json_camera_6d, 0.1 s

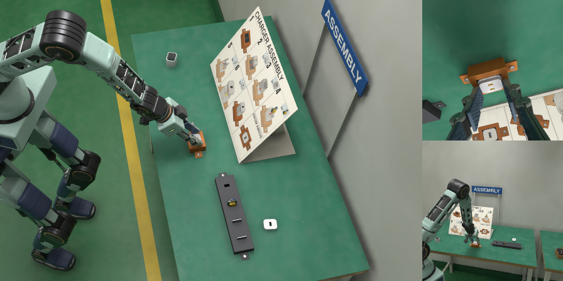R -52 -16 1724, 48 36 80, -22 -83 50, 37. Base. Camera 1508, 4 -53 -85
{"arm": {"position": [-0.052, -0.016, 1.724], "rotation": [-0.847, 0.420, 0.325, -0.220, -0.835, 0.505], "gripper": 0.037}, "base": [0.000, 0.000, 0.000]}

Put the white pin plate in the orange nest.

{"arm": {"position": [-0.052, -0.015, 1.725], "rotation": [-0.848, 0.419, 0.325, -0.220, -0.835, 0.504], "gripper": 0.046}, "base": [0.000, 0.000, 0.000]}
